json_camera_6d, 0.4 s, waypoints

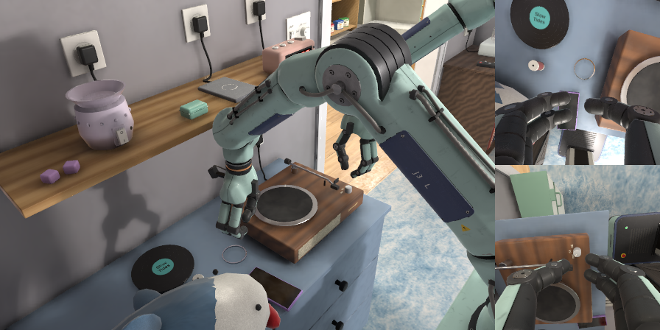R 315 6 1166, -3 88 48, 60 40 -69, 24, tips 0 -24 176, 15 23 178, -15 23 178. L -14 153 977, 3 82 56, 46 -51 72, 20, tips 0 22 159, 15 -20 160, -15 -20 160. Camera 802, -7 -84 -53
{"right": {"position": [0.315, 0.006, 1.166], "rotation": [0.800, -0.266, 0.538, 0.599, 0.399, -0.694], "gripper": 0.024, "thumb": [0.000, -0.024, 0.176], "index": [0.015, 0.023, 0.178], "middle": [-0.015, 0.023, 0.178]}, "left": {"position": [-0.014, 0.153, 0.977], "rotation": [-0.887, -0.236, 0.397, 0.461, -0.514, 0.723], "gripper": 0.020, "thumb": [0.000, 0.022, 0.159], "index": [0.015, -0.020, 0.160], "middle": [-0.015, -0.020, 0.160]}}

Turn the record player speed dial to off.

{"right": {"position": [0.319, -0.038, 1.128], "rotation": [0.795, -0.265, 0.545, 0.605, 0.391, -0.694], "gripper": 0.024, "thumb": [0.000, -0.024, 0.176], "index": [0.015, 0.023, 0.178], "middle": [-0.015, 0.023, 0.178]}, "left": {"position": [-0.014, 0.153, 0.977], "rotation": [-0.887, -0.237, 0.397, 0.461, -0.514, 0.723], "gripper": 0.020, "thumb": [0.000, 0.023, 0.159], "index": [0.015, -0.020, 0.160], "middle": [-0.015, -0.020, 0.160]}}
